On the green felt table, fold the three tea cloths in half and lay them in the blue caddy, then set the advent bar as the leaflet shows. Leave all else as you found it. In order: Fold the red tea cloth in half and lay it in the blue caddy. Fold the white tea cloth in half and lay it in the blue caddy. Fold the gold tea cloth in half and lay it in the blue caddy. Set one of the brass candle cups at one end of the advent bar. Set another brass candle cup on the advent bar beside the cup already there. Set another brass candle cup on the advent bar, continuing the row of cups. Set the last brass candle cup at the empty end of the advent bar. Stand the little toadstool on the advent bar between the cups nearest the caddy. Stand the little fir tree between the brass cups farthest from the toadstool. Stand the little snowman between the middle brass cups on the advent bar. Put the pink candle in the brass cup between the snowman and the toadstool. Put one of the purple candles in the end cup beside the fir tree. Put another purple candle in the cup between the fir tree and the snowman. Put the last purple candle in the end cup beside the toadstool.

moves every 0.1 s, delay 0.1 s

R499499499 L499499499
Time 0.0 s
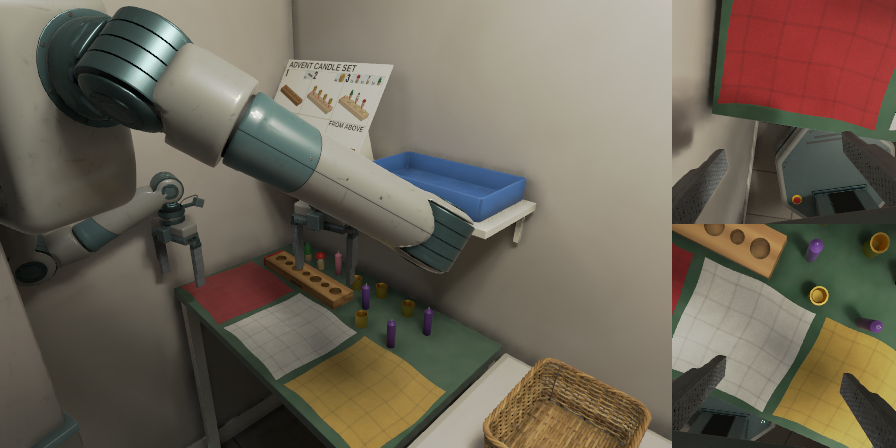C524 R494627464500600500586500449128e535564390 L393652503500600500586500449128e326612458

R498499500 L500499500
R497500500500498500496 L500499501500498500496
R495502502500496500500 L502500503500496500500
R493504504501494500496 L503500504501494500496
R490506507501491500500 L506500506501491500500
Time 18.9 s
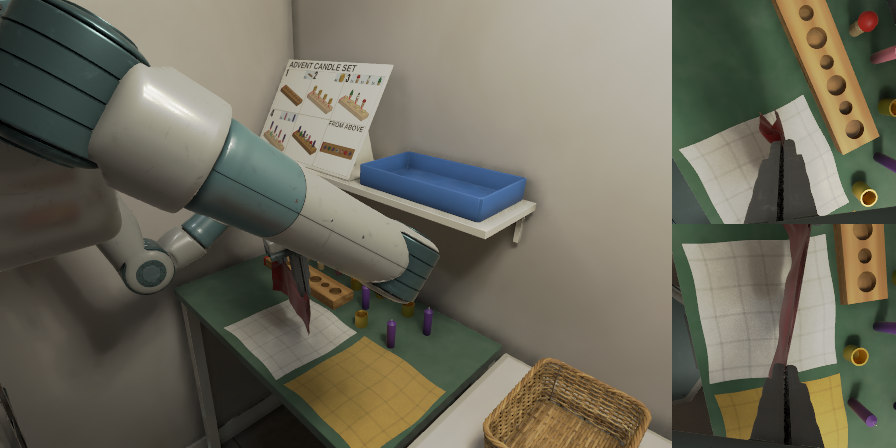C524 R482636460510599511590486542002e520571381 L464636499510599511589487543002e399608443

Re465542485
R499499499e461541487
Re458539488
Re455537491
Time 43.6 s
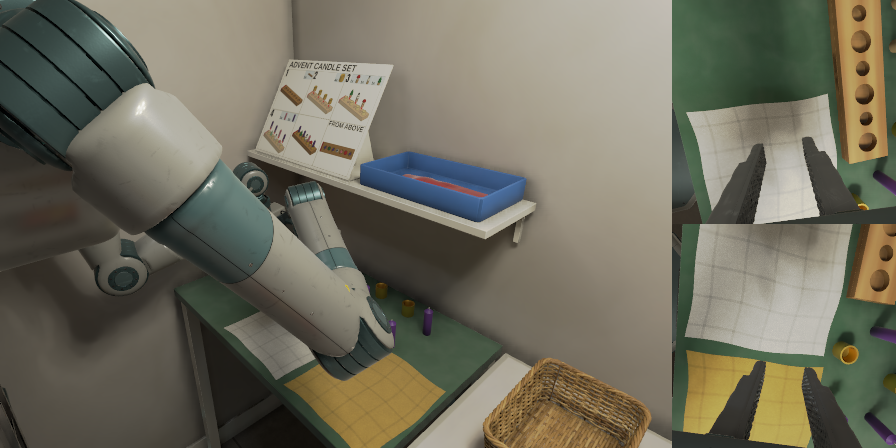C524 R492642455511599510573486567041e503592368 L458642492511599510573485567042e383611448

R489548497495500506500 L492548500495500506500
R491546497496500505500 L494546499495500505500
R493543497497500504500 L495543499496500504500
R495537497498500503500 L496537499e500500503
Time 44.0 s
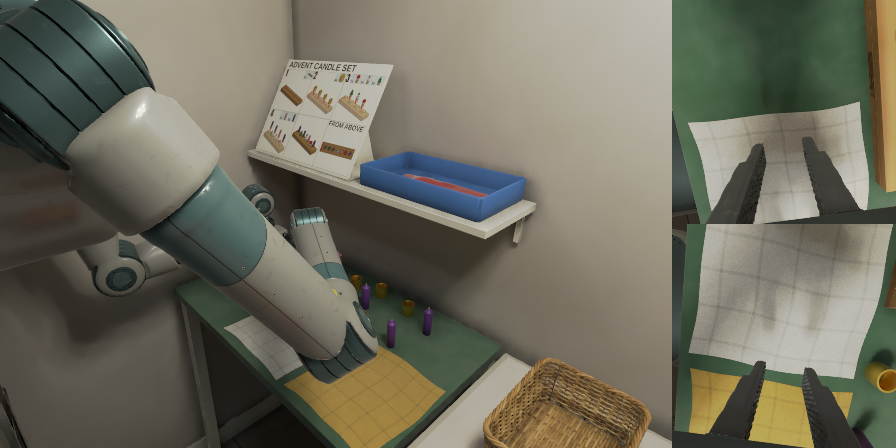C524 R488658455503600503573496568041e498595369 L455659492503600503574495567042e382611447

R496530498498500502500 L498530499498500502500
R497523499 L498523499
R498516499 L499515500
R499509498 L499509499
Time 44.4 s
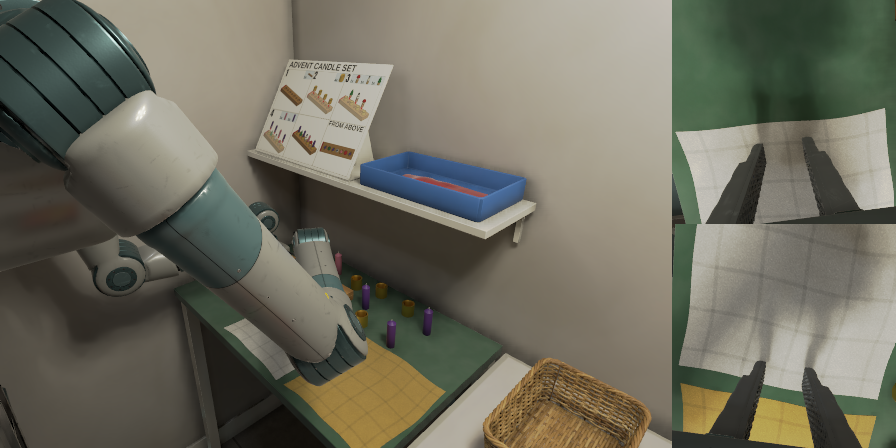C524 R487670454500600500574500568041e495597370 L454670492500600500574500567042e382611448

hold
hold
R500500499
hold
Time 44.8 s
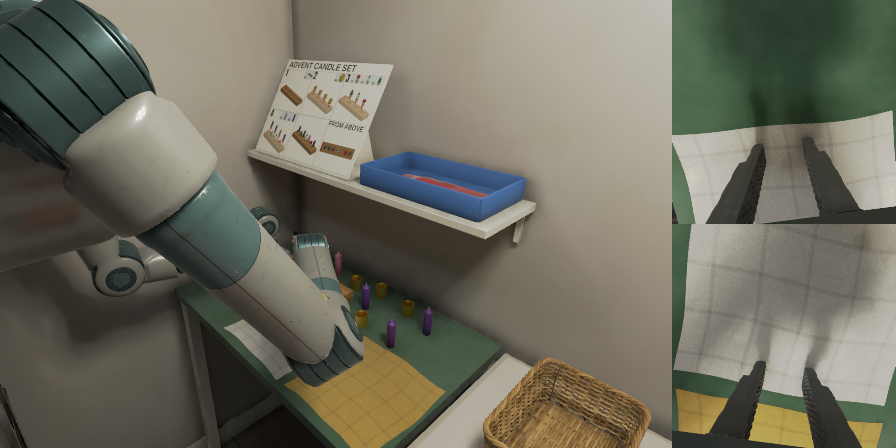C524 R487672454500600500574500568041e495597370 L454673492500600500574500567042e382611448

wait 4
R500499499 L500499499
hold
hold
L500500500
R500501499 L500501500
R500502499 L500502499
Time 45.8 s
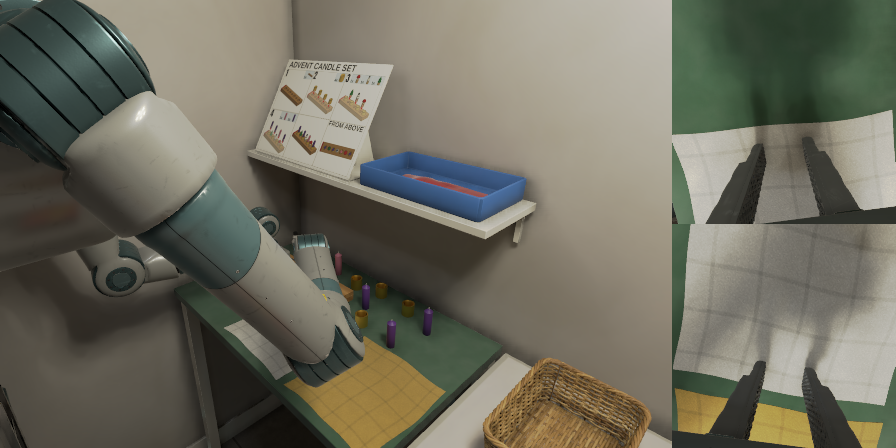C524 R487673454500600500574500568041e495597370 L455673492500600500574500567042e382611447

R500503499 L500502499
R499503500 L500502499
R499503500 L499502499
R499503500 L499503499
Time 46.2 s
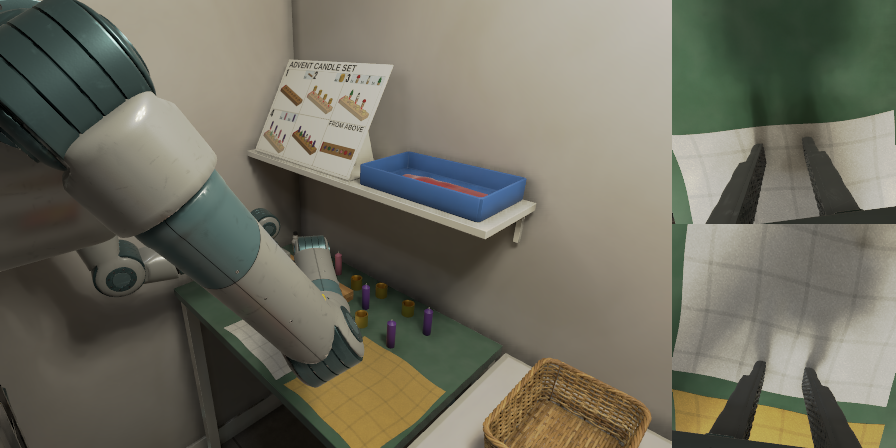C524 R487674454500600500574500568041e494597370 L455674492500600500574500567042e382611447

R499503499 L499503499
R499503499 L500503500
R499504499 L500503500
hold
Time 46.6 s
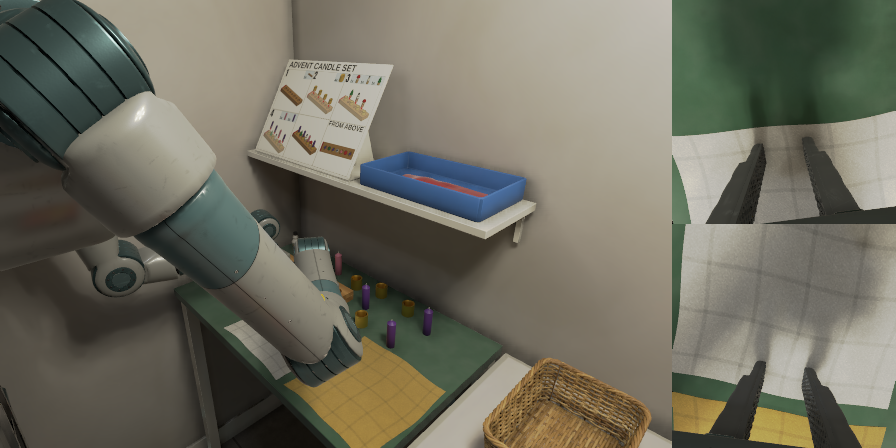C524 R487675454500600500574500568041e494598370 L455674492500600500574500567042e382611447

R500503499 L500502500
hold
hold
R499503499500500500496 L500502500500500500495
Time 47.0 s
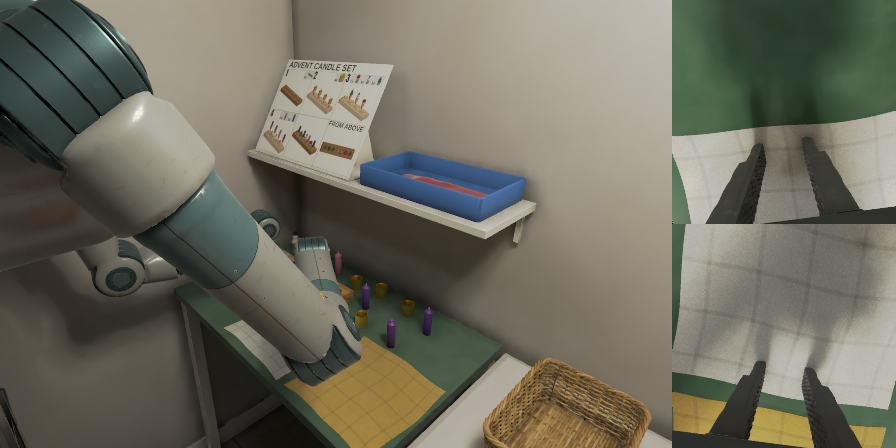C524 R487675454500600500573500568041e494597370 L455674492500600500574500567042e382611447

hold
R500502499 L499501499
L499501499
R500502499501500500494 L499501499500500500495
L499502499
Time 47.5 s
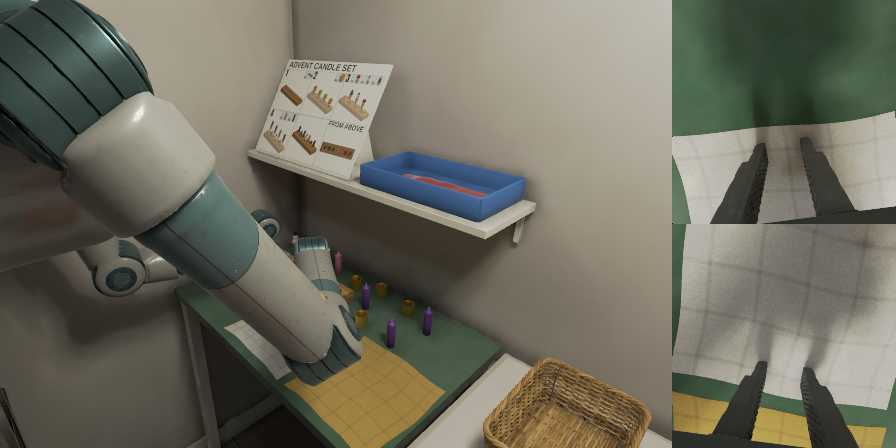C524 R487675454500600500573500568038e494597370 L455674492500600500574500567037e382611447

hold
R500502499500500500500
R500502499500500500495 L499501499500500500494
hold
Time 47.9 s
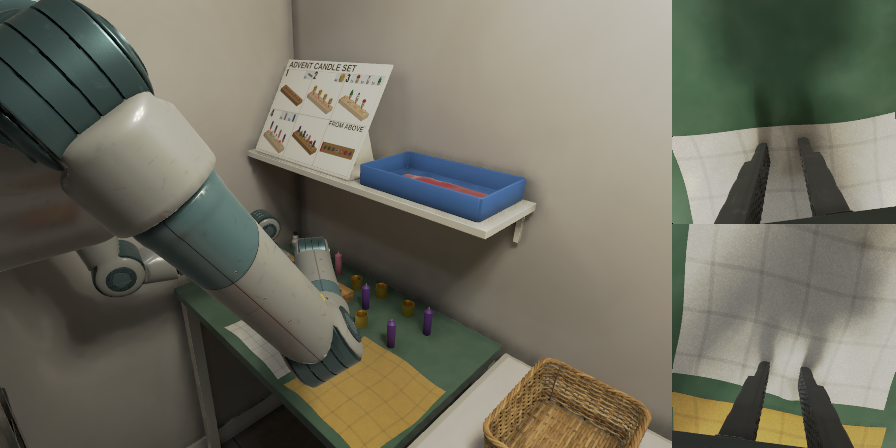C524 R487675454500600500573500568033e494598370 L455674492500600500574500567033e382611447

L500502499
hold
R500503499500500500494 L500502499500500500495
hold
R500502499
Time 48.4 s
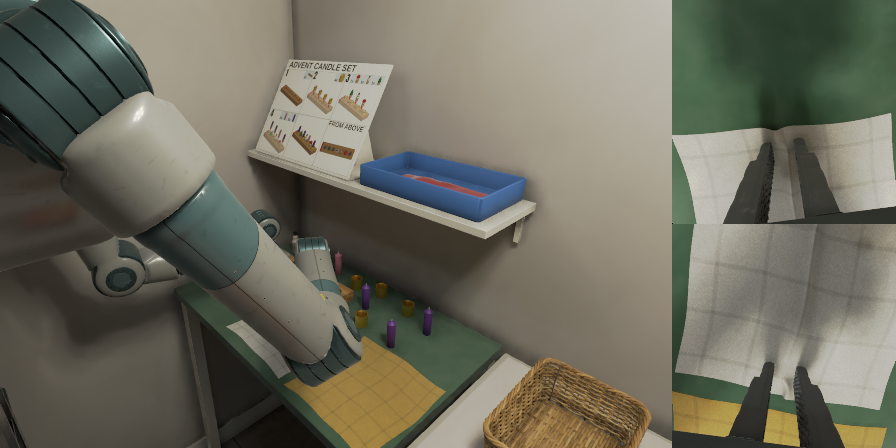C524 R487675454500600500573500568023e494597370 L455674492500600500574500567023e382611447

hold
R500502499500500500495 L499502499499500500495
hold
L499501499
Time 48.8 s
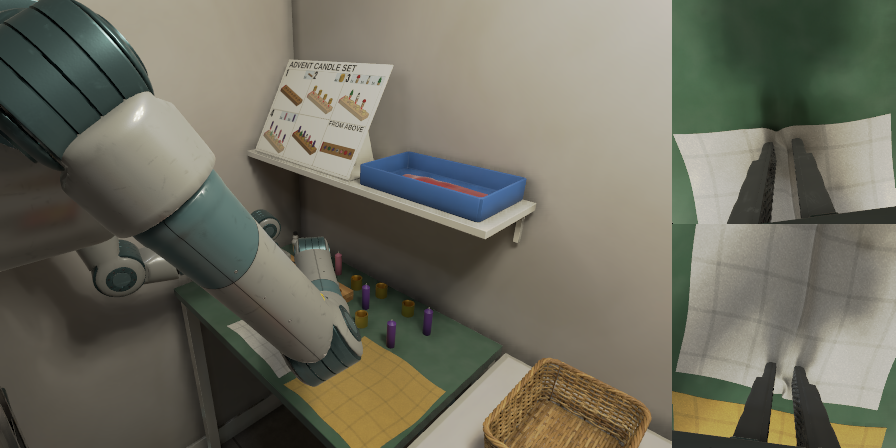C524 R487675454500600500573500568019e494597370 L455674492500600500574500567019e382611447

hold
R500503499500500500495 L499502499500500500494
hold
R499502499
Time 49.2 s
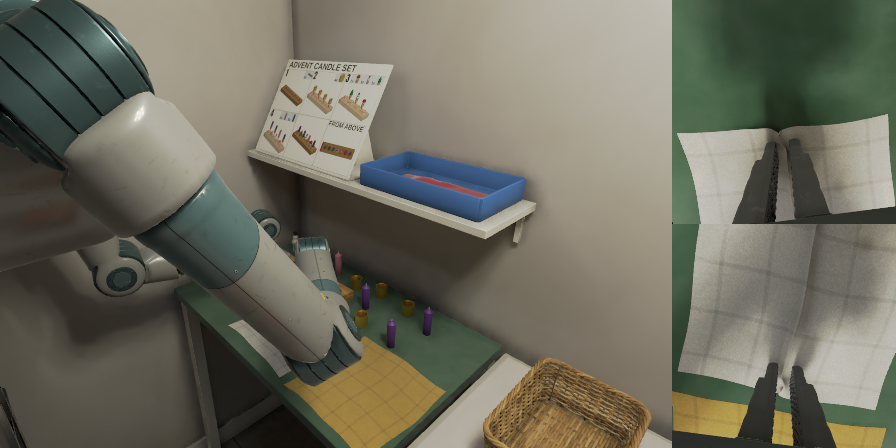C524 R487675454500600500573500568015e494597370 L455674492500600500574500568014e382611447

hold
R499502499500500500495 L499502499500500500496
hold
hold
hold
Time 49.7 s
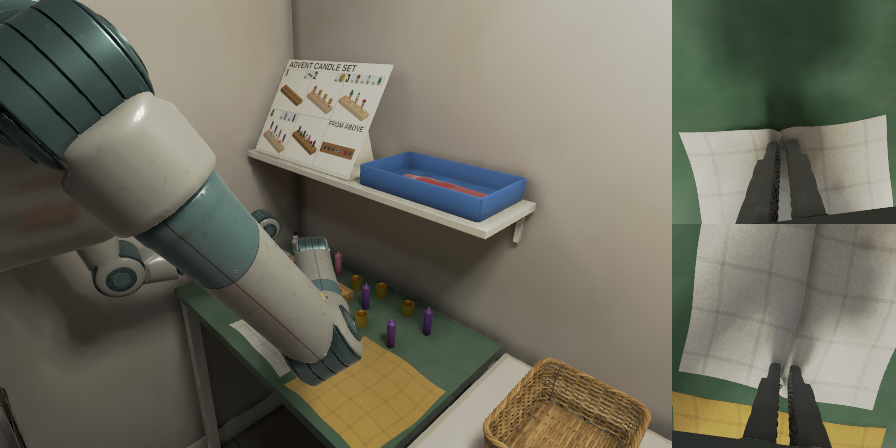C524 R487675454500600500573500568010e494597370 L455674492500600500574500568010e382611447

R500503499501500500497 L499501499500500500497
hold
L499502499
R500502499
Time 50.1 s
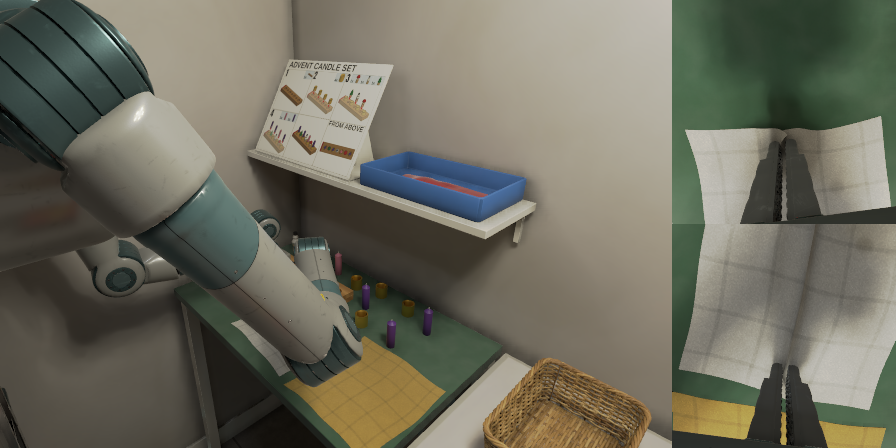C524 R487675454500600500573500568006e494597370 L455674492500600500574500568005e382611447

hold
hold
hold
hold
R500503499
hold
R500502499
hold
hold
hold
hold
hold
R500503499
hold
hold
R500502499
hold
hold
hold
hold
hold
R500503499
hold
hold
R500502499
hold
hold
hold
hold
hold
hold
R500503499
hold
hold
R500502499
hold
hold
hold
hold
hold
R500503499
hold
hold
R500502499
hold
hold
hold
hold
hold
R500503499
hold
hold
R500502499
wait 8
L499501499
hold
hold
L499502499
hold
hold
hold
hold
hold
L499501499
hold
hold
L499502499
hold
hold
R500502499500501500506 L499502499499500500506
hold
L499501499
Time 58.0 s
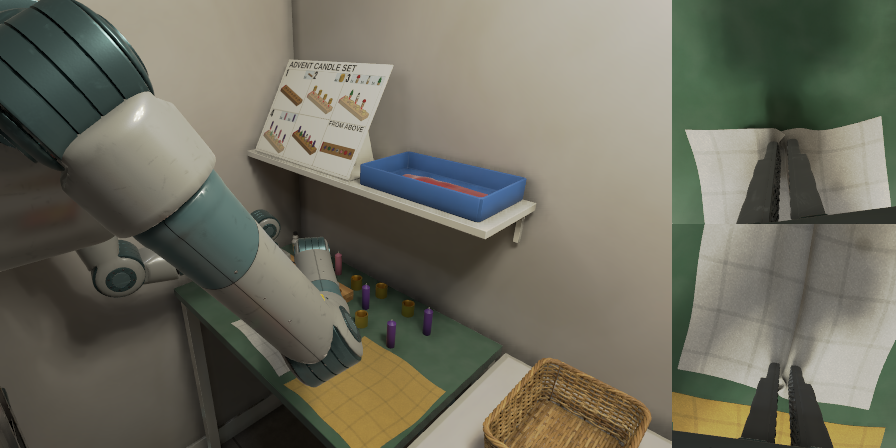C524 R487675454500600501573500568011e494597370 L455674492500600500574500568011e382611447

L499501499500500500500
R499501498500500500494 L499502500500500500494
R499502498500500500494 L499502500500500500494
hold
L499501499
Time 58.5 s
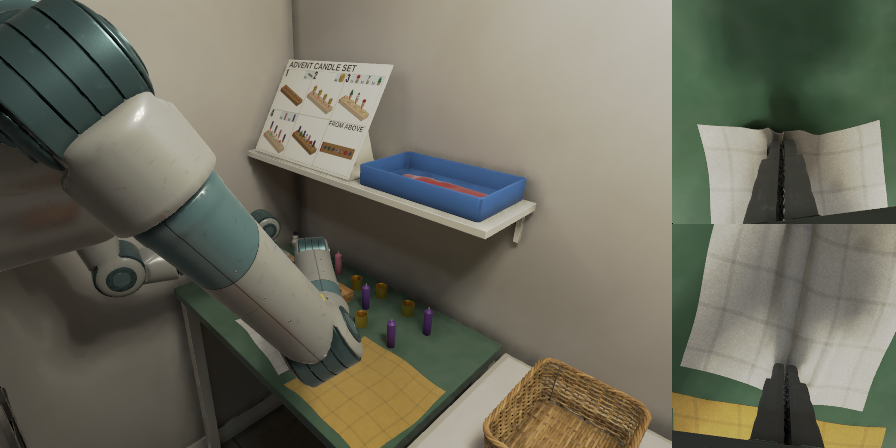C524 R487675454500600500574500568002e494598370 L455674492500600500574500568003e382611447

hold
hold
L499502499
hold
hold
hold
L499501499
hold
hold
L499502500
hold
hold
hold
R500503499 L499501499
hold
hold
R500502498
L499502500
hold
hold
hold
L499501499
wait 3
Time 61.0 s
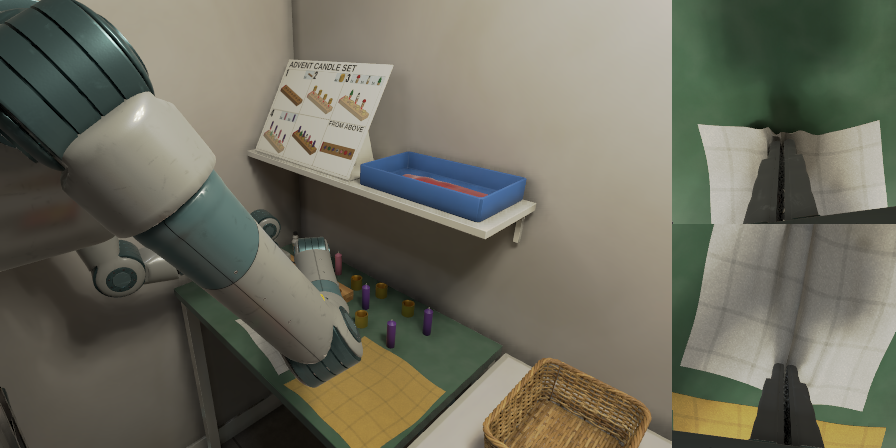C524 R487675454500600501574500568002e494598370 L455674492500600500574500568003e382611447

L499502500
hold
hold
hold
R500503499 L499501499
hold
hold
R500502499
L499502500
hold
hold
hold
hold
L499501499
hold
hold
L499502499
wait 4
L499501500
hold
hold
L499502499
hold
hold
R500500498 L499500500
R500498498 L499498499
R500494499 L499494499
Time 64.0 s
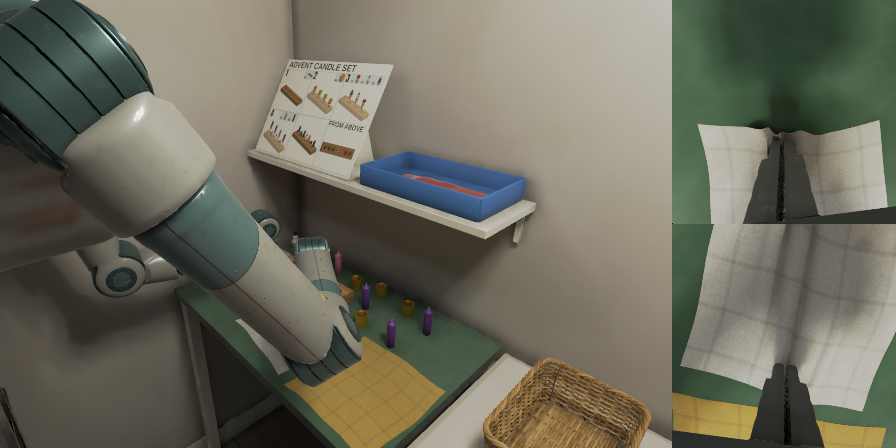C524 R487675454500600500574500568002e494598370 L455674492500600500574500568003e382611447

R500489499 L499490499
R500486499 L499486500
R500485498 L499485500
R500485498 L499485500
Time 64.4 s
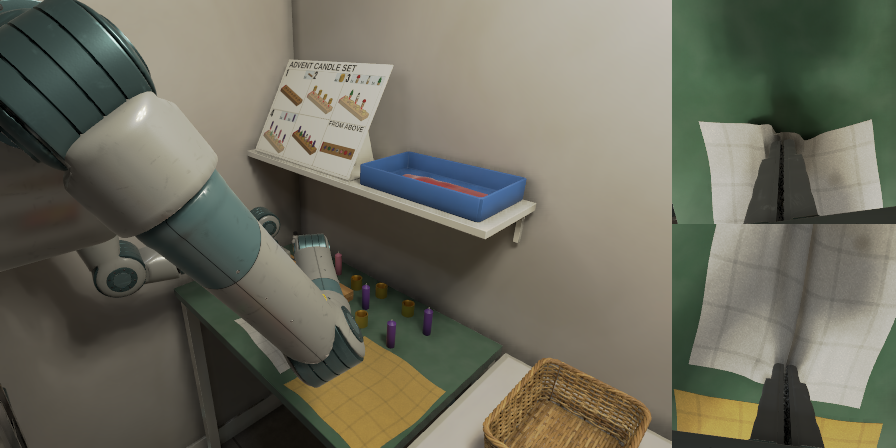C524 R487672454500600501574500568002e495597369 L455672492500600500574500568002e382611447

R500486499 L500487500
R500488499 L500489499
R500491500 L500491500
hold
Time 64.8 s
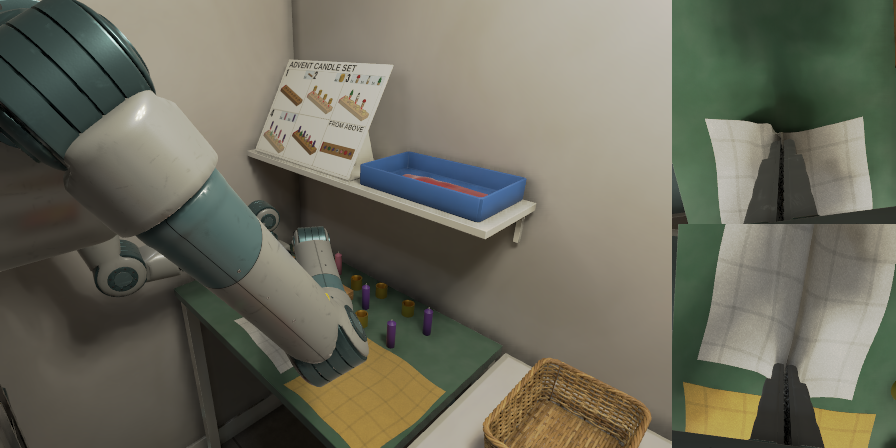C524 R487668454500600501574500568002e496597369 L455668492500600500574500568002e383611447

R499497499
hold
L499499499
hold
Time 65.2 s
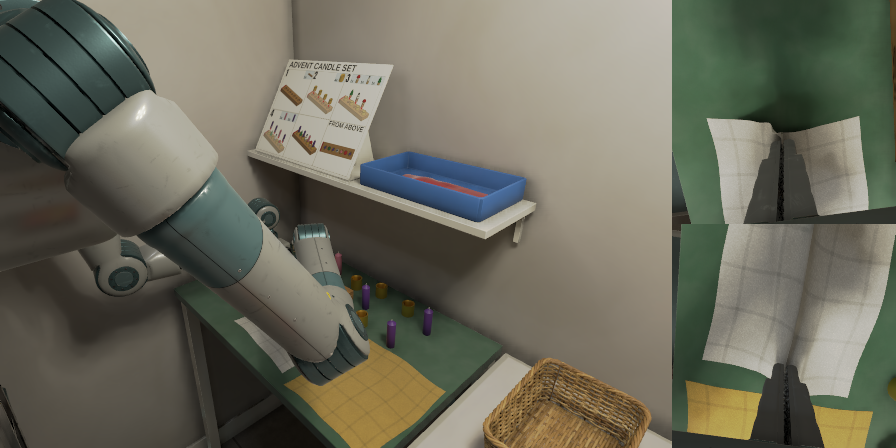C524 R487666454500600500574500568002e496596369 L455666492500600500574500568002e383611447

hold
Re495502502
Re485508501
Re476512500
Re470515500
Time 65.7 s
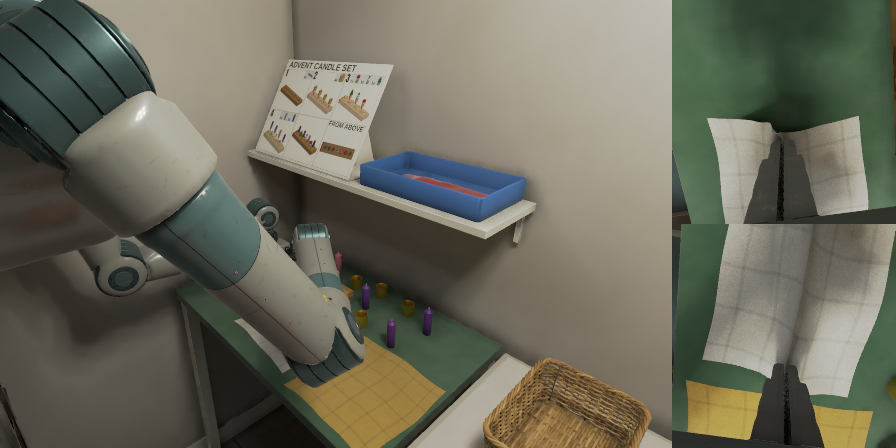C524 R487666454500600500574500568002e495597369 L455666492500600500574500568002e383611447

Re469514501
hold
Re486506503
hold
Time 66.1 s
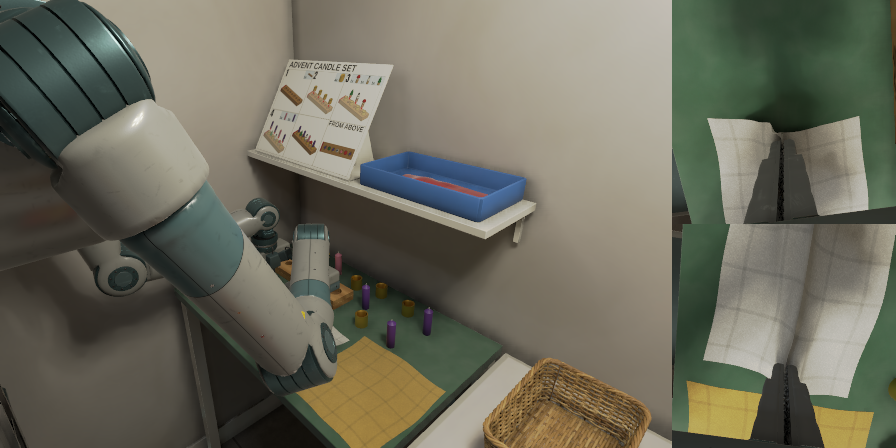C524 R487666454499600500574500568002e485602369 L455666492500600500574500568002e383611447

hold
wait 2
R500498499 L499498500
R500497499 L499497500
R500494499 L499494500
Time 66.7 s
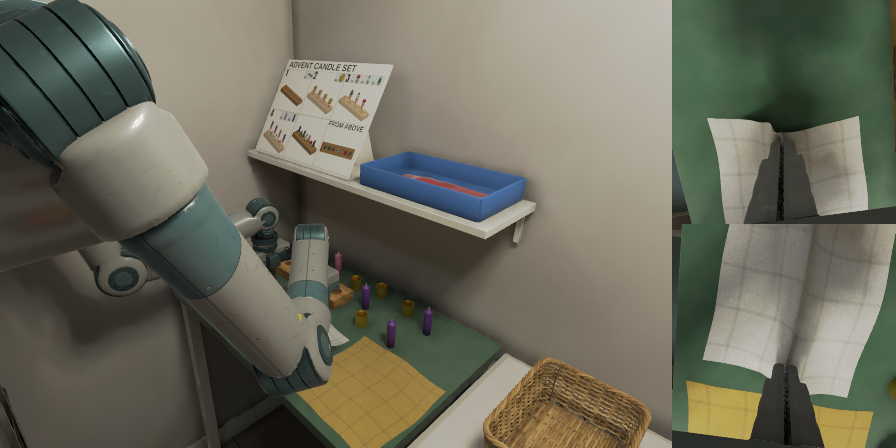C524 R487666454500600500574500568002e484603369 L455666492500600500574500568002e383611447

R500492499 L499492499
R500488499 L499489499501501500500
R500486499500501500500 L499486499
R500482500500501499500 L500482499
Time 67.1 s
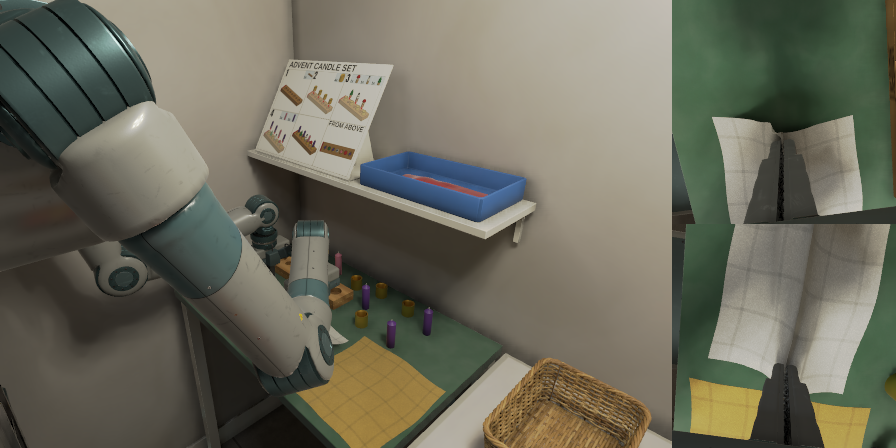C524 R487664454500600500574500568002e484603369 L455664492500600500574500567002e383611447

R500480500500502499500 L500479500501501500500
R500476500 L500477500501501500500
R500474500500501499500 L500474500501502499500
R500471500501501498500 L500471499502501499500e502498507
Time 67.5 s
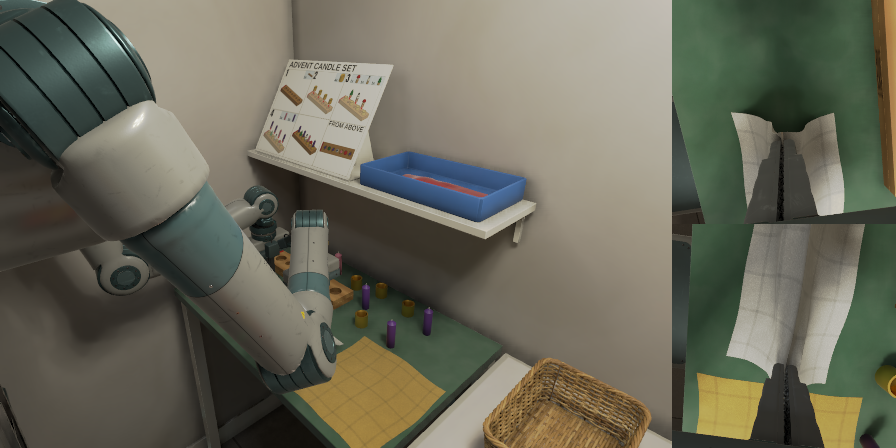C524 R487657454501600501575499566002e485602370 L455657492501600501575499566002e384611448

R501469500502501497500 L500468499502501498500
R504465500503500496500 L503465499504500496500
R507463500505500494500 L506463499505500494500e498498509
R512460500508499491500 L511460499508500491500e495499508
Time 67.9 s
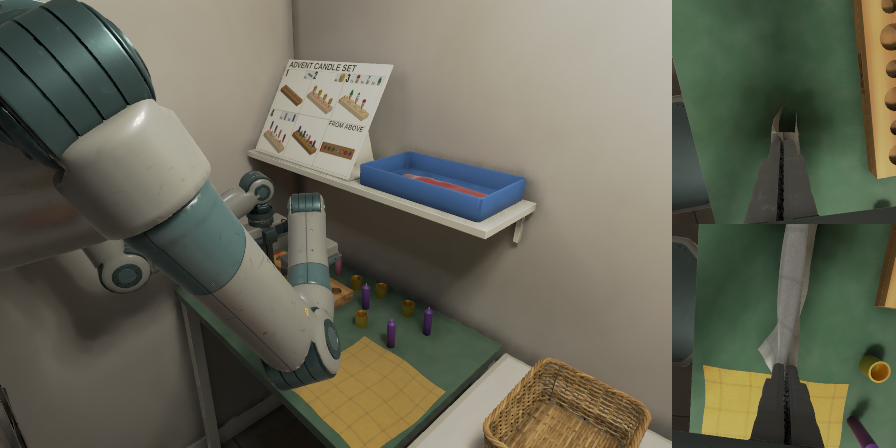C524 R488647455504600503575495566002e487601370 L455647492504600504575494566002e384611450

R515459499511499488500 L514459499511500489500e495500504
R518459499512499487500 L518459498512500487500e498501498
R520460498512500487500 L520460497512499487500e501501494
R522461497512500487500 L522461495512499487500e503501494
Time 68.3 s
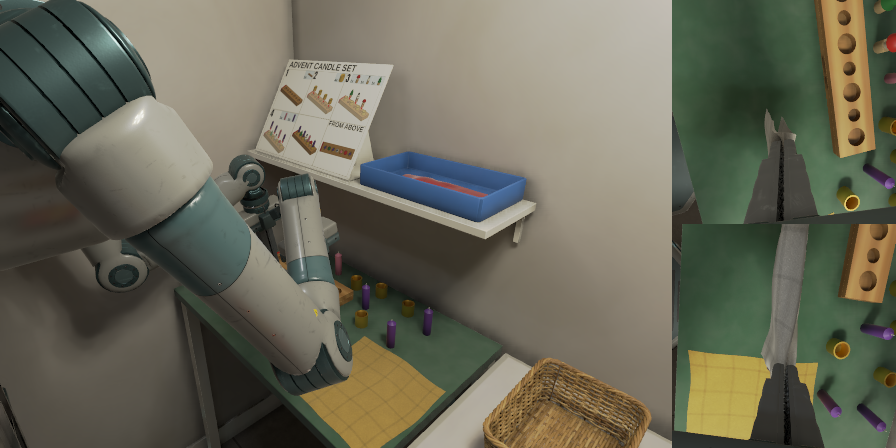C524 R493633455517597515573477565002e491600367 L460633492517597515573477564002e382611451

R524463496512499487500 L524462495512499487500
R527464495512499487500 L525464494512499487500
R529464495512499487500 L527464494512500487500
R530465494512499487500 L529465493513500487500
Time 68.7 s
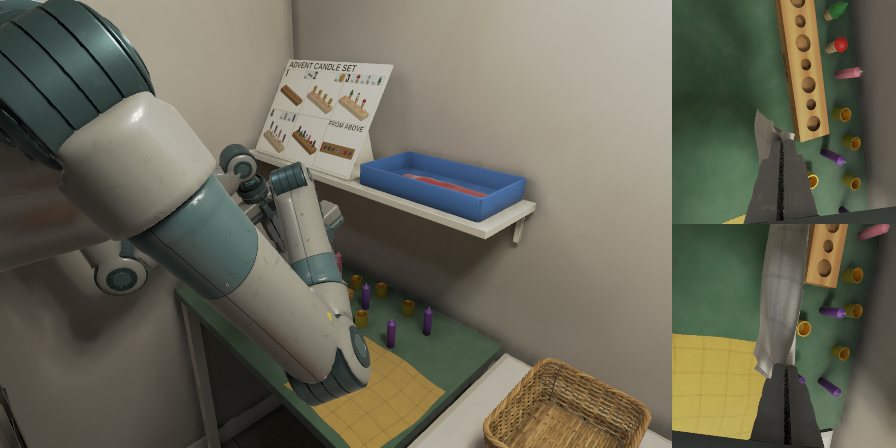C524 R501621454531591528567458561002e496599362 L468621490531591528568458561002e383611448

R530465493512499487500 L530465492513500487500
R531465492512500487500 L531465491512499487500e510499493
R531464492512500488500 L531465491511499488500
R530464492511500489500 L530464492511500488500
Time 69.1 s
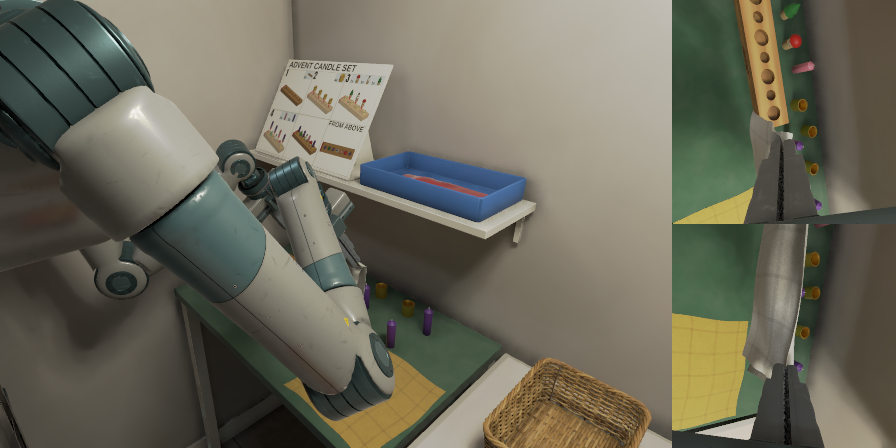C524 R512610451544580540559441554002e503596354 L479610487543581540560441554002e386611445

R528464493510500489500 L528464492510500489500
R526463492509500490500 L526463492509500490500
R524462493508500491500 L524462492509500491500e519495498
R523461492508500491500 L523462491508500491500e519495500
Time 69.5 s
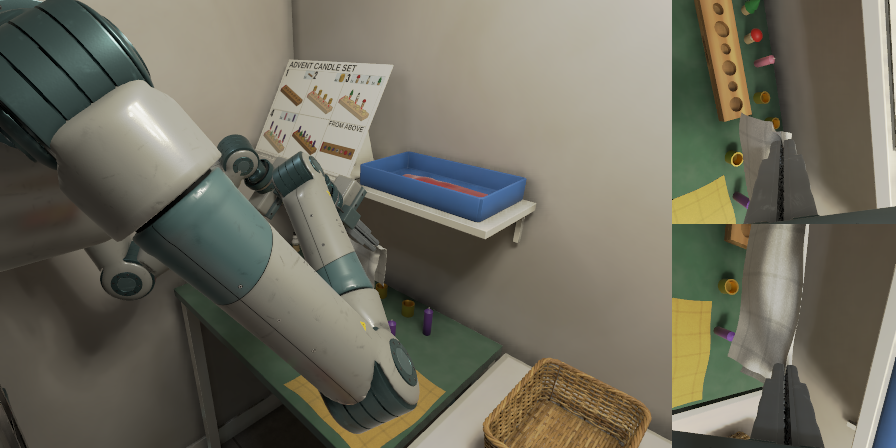C524 R521598448553570548551428547002e509593347 L488598484552570549552428547002e391610443

R523461492508500491500 L522462491508500491500e519494501
R522461492508500491500 L522461491508500491500
R522460491508500492500 L522460491508500492500
R521460491508500492500 L521460491508500492500
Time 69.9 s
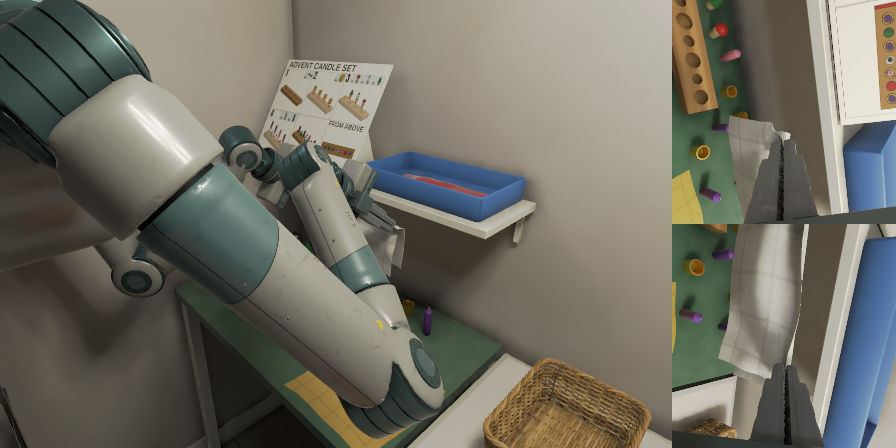C524 R529585446559560554544420541002e514589342 L496586481559560555544420540002e398608442

R520460491507500493500 L521460491507500492500e524491501
R520460492506500493500 L520460491506501493500e524489508
R518459493506500494500 L519459492506501494500e526486514
R518459494505500494500 L517459493505500495500e528484512
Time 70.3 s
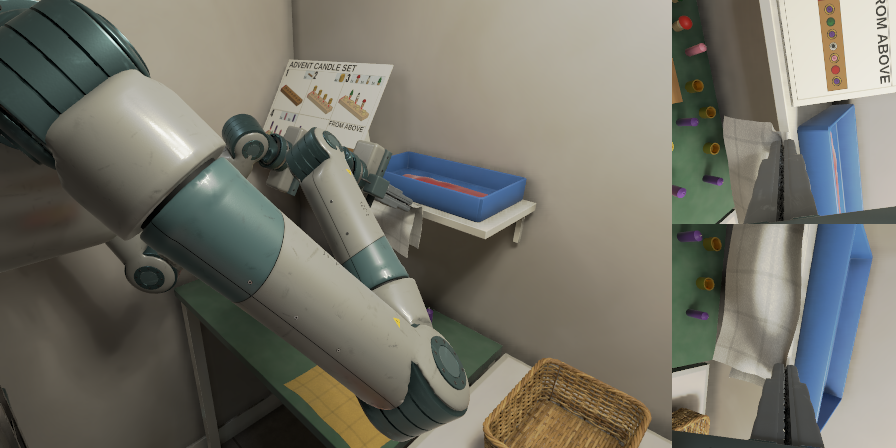C524 R536572443564550558537414534002e520584338 L503573478564550559537413534002e406605442

R516459494504500496500 L516460494504500496500e531483510
R515460495502500497500 L515460495503500497500e533480513
R514459496502500498500 L515460496e535478513
R513460498 L514460497e536476510
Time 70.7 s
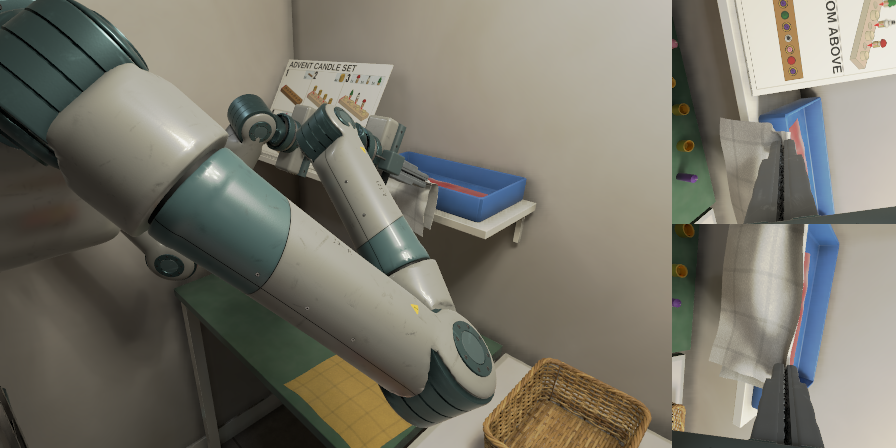C524 R542559440566545560533411531002e525578337 L509560476566545561533410529002e416600445

R512461498 L512461498500500499500e534473513
R511463498 L511463498e532474513
R509465499 L509465499e529474513
R508468499 L508468499e526475515
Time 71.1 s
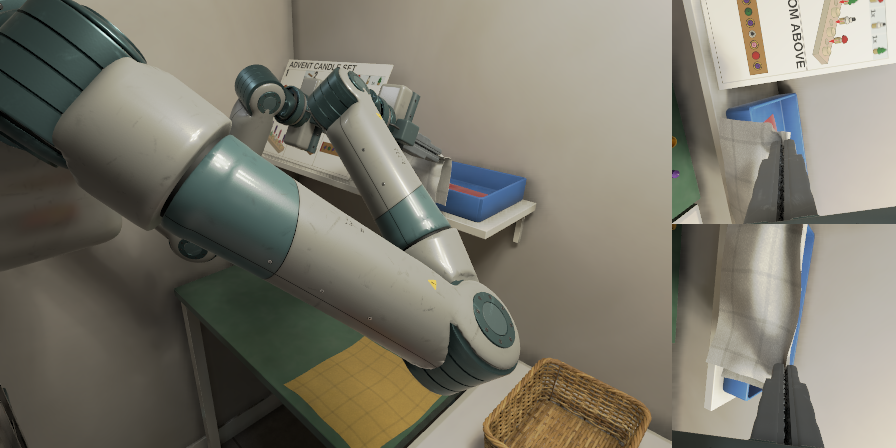C524 R547547440566544561532410530002e531571340 L514547475566544561533410529002e427591449

R507471500 L507470500e523476513
R506474500 L506473500e520479510
R505476501 L505476500
R503479501 L503480500
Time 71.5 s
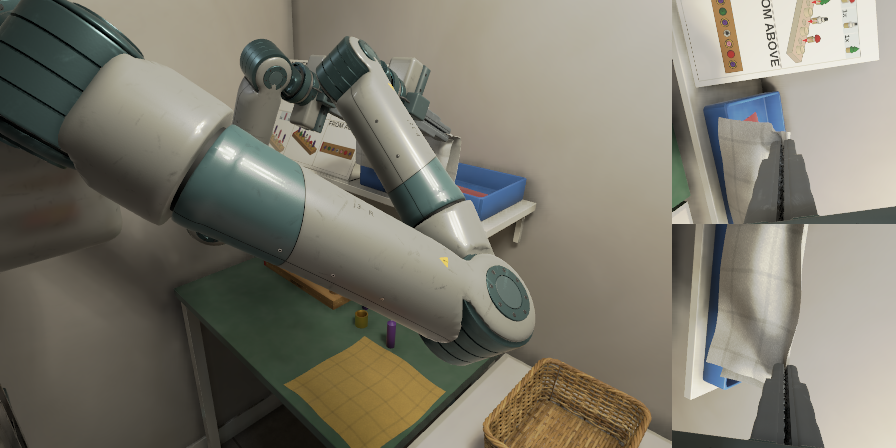C524 R550538440566544561532410530002e535565343 L517538475566544561533410529002e436583453

R502482500 L502482500
R501484500 L502485500
R501488501 L501488501
R500491501 L500491501
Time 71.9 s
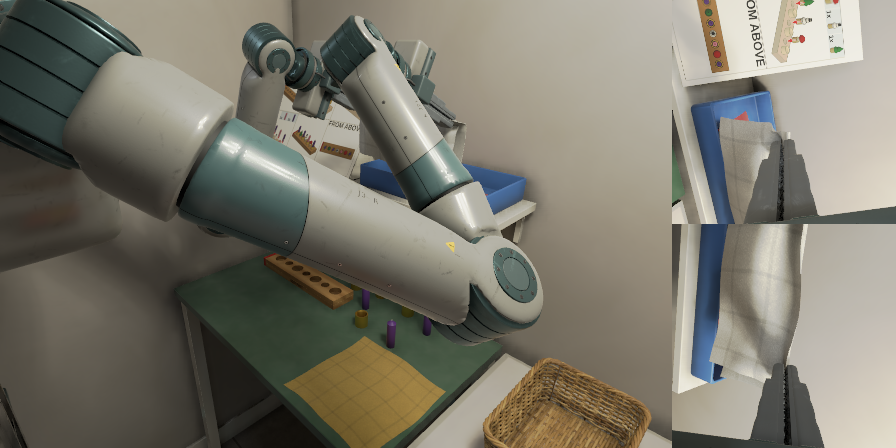C524 R551532440566544561532410530002e538561346 L518532475566544561533410529002e440579453

R500494501
R499496500 L499496500
R498497500
hold
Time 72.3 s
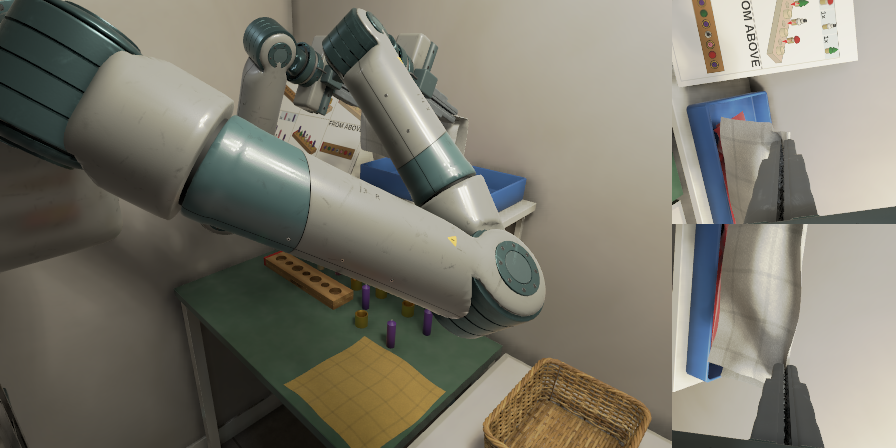C524 R552531440566544561532410530002e538559347 L519531475566544561533410529002e442577453

hold
hold
hold
hold
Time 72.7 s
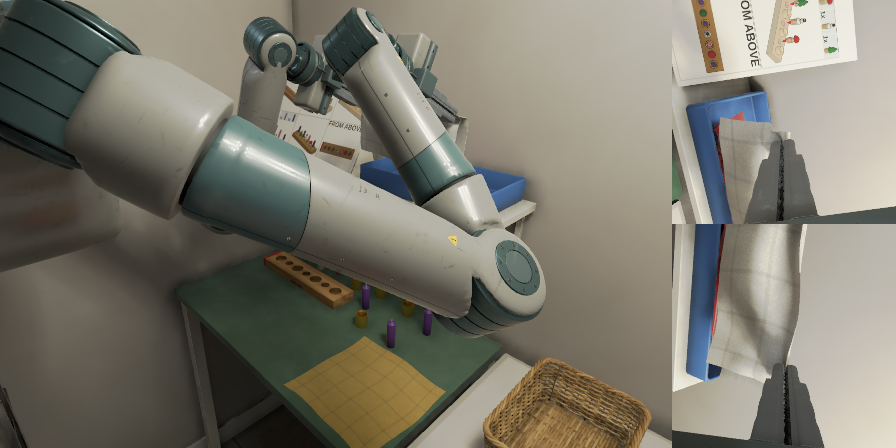C524 R552530440566544561532410530002e538559347 L519531475566544561533410529002e442577453

R497499501 L497499501
R496499501 L496499501
hold
R497498500
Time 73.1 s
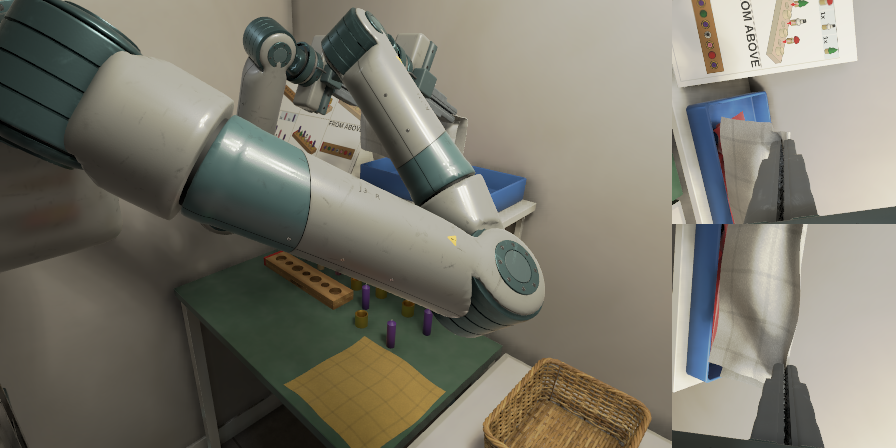C524 R551530440566544561532410530002e538559347 L519531475566544561533410529002e442577453

hold
hold
R499499501 L499499500
R501499502 L501499502
R503498504499500500500 L503498504
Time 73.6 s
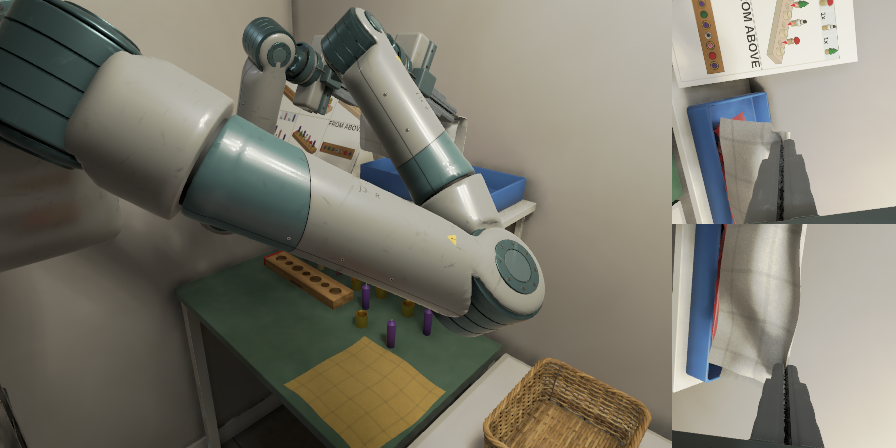C524 R551530440566544561532410530002e538559348 L519531475566544561533410529002e442577453

R506498506499500501500 L506498507499500501500
R509498508e500499506 L509498509e504492506
R512498511499500502500 L511498511498500502500e505491507
R515499513498500502500 L514498514498500502500e506489507
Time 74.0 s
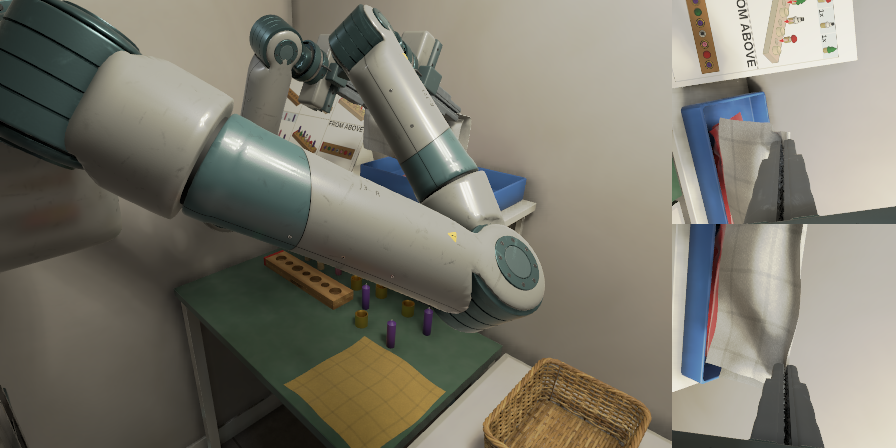C524 R554530442566545560533411531002e539558348 L521531477566545561534411530002e443576453

R518498515497500502500 L516498516497500502500e507488506
R519499516497500502500 L518499517497500502500
R519499516497500503500 L519499518497500502500
R519499517497500503500 L519499518497500503500
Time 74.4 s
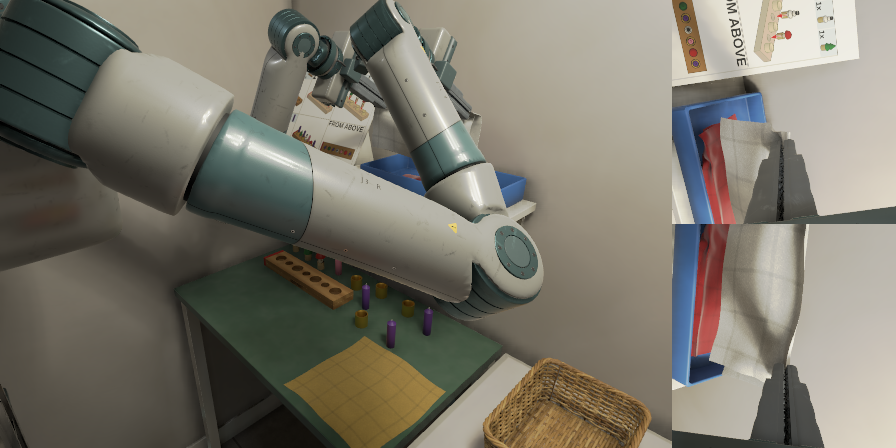C524 R561530447564549559536413534002e539556351 L528530483564549559536413533002e445572455

R520499517497500503500 L519500518497500503500e509484508
R520500518497500503500 L519500518497500503500e508481516
R520501518497500504500 L519501519496500504500e506479523
R519503519496500504500 L520503519496501504500e506479521
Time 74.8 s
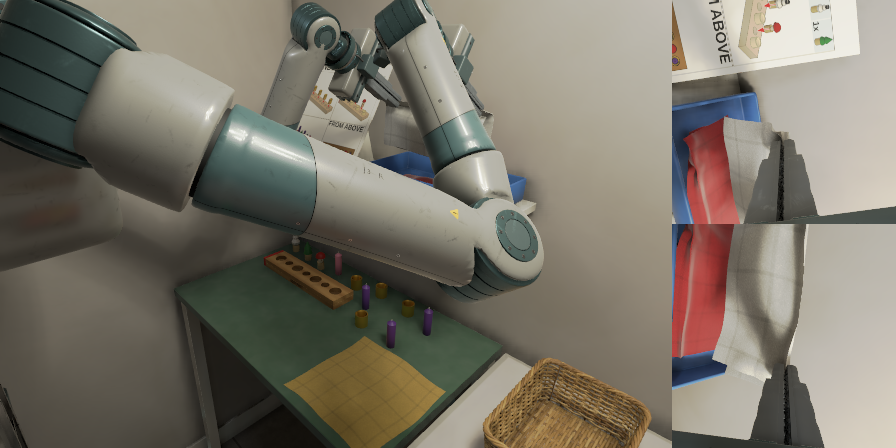C524 R568531453562554557539416537002e540553355 L535531488562553558539415536002e448567458

R520504519496500504500 L520504519495501504500e507480514
R519506518496500504500 L520506519495501504500e508481509
R519507517496500504500 L519506518495500504500e506480513
R518508516495500505500 L518508517496500505500e504479518
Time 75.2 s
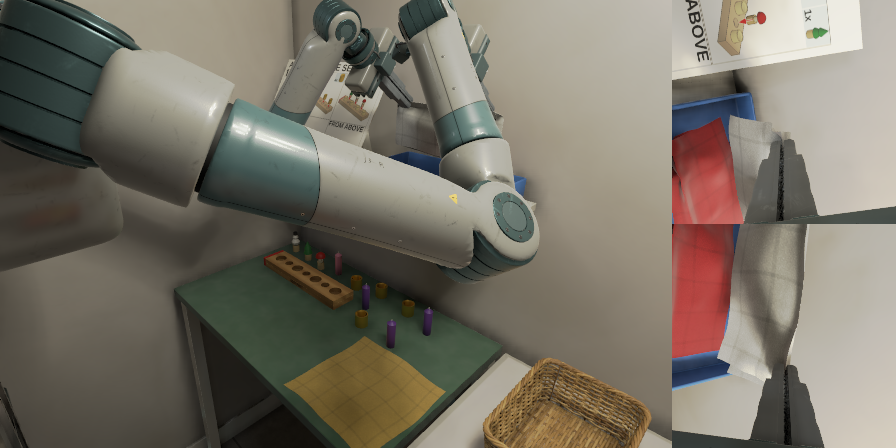C524 R576533459559560554544420540002e541550360 L542533495559560554544420540002e450560463

R516509516495500505500 L516509516496500504500e503480517
R513511515496500504500 L513512515496500504500
R511513513496500504500 L511514513495500504500
R509516509497500503500 L508515510496500504500
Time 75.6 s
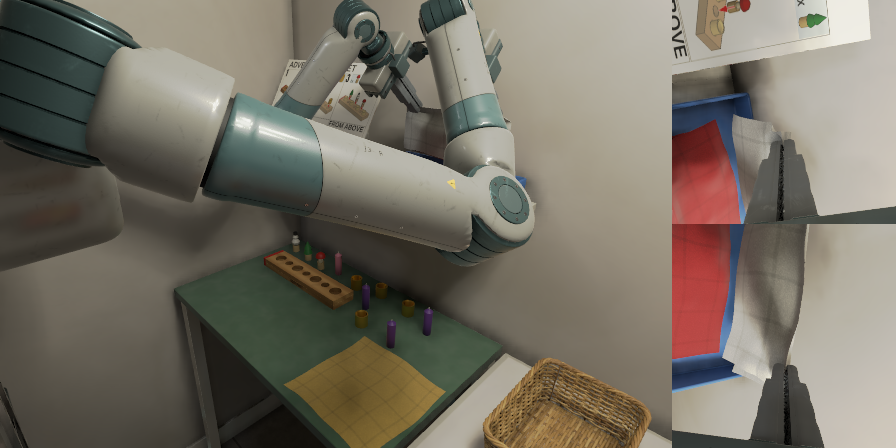C524 R582536464555566551548425545002e541547365 L549537500555566551548424544002e452554468

R507516507497500503500 L507517507497500503500
R504516505497500502500 L504517505497500502500
R502514504498500502500 L503514504498500502500
R501510503 L501510503
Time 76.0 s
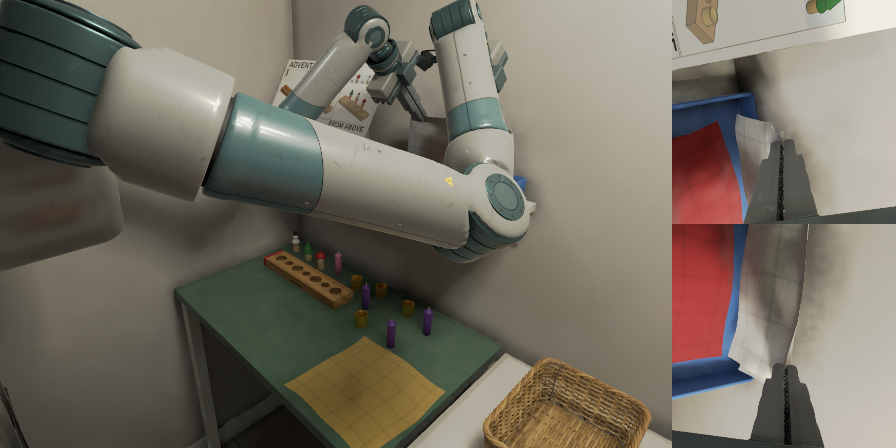C524 R585542466553570549551428547002e540547367 L552542503553570549551428547002e453552468

R500506502 L499506502
L498503501
hold
R498499500
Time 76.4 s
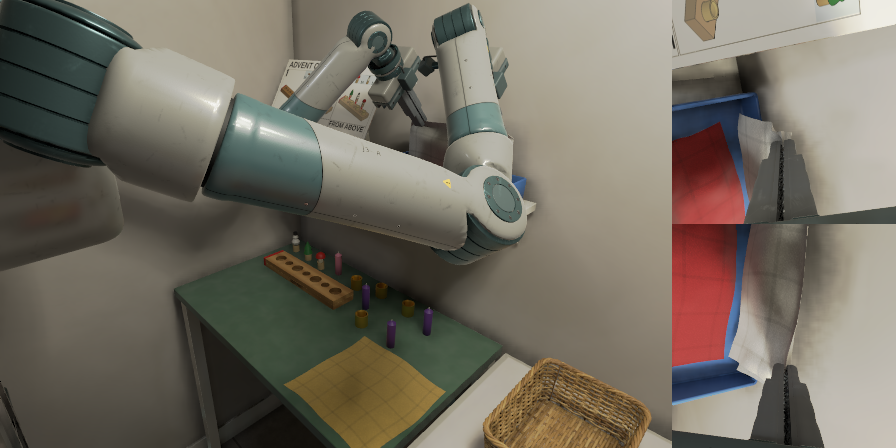C524 R585545467552570548552429548002e540548367 L552545503552571548552429548002e452553468

L498499500
R498499500499500500500
hold
hold
